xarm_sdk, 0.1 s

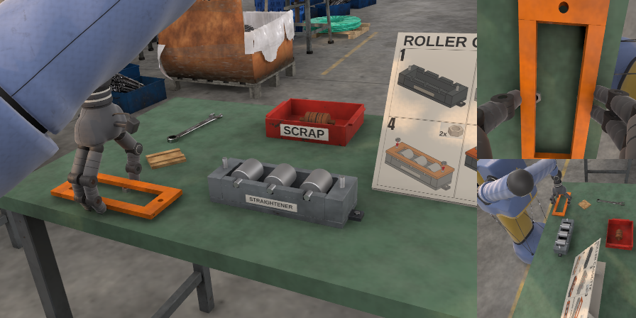R 471 75 872, -1 0 -100, -96 -27 1, 94, tips 0 -59 176, 15 58 178, -15 58 178. Base. Camera 63 -713 1306, 63 65 -42, 69 -72 -8
arm.set_servo_cartesian([471.4, 75.1, 872.3, 179.6, 0.1, -74.6])
arm.set_gripper_position(527)
arm.move_thumb(0.0, -58.7, 176.4)
arm.move_index(15.2, 58.3, 177.9)
arm.move_middle(-15.2, 58.2, 177.8)
base.move(0.0, 0.0, 0.0)

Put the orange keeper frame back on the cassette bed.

arm.set_servo_cartesian([472.6, 75.7, 878.7, 179.6, 0.1, -74.6])
arm.set_gripper_position(440)
arm.move_thumb(0.0, -29.7, 172.9)
arm.move_index(15.2, 34.7, 176.7)
arm.move_middle(-15.2, 34.6, 176.6)
